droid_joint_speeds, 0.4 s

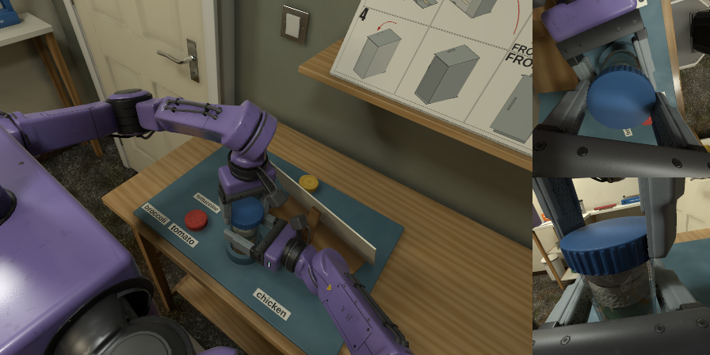R joints 91 70 56 118 21 -56 69, 373 -96 104, -9 99 -8, 100 9 0, 69. L joints 78 -2 110 93 -44 -144 -148, 375 -109 161, 0 0 -100, -90 44 0, 74. Torso joints 748. Base. Camera 75 -360 682, 56 39 -73, 63 -77 7

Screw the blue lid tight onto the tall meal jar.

[0.00, -0.01, 0.00, 0.00, 0.00, 0.00, 0.01, 0.00, 0.00, 0.01, 0.00, 0.02, 0.00, 0.00, 0.00, 0.02, 0.000, 0.000, 0.000, 0.000]
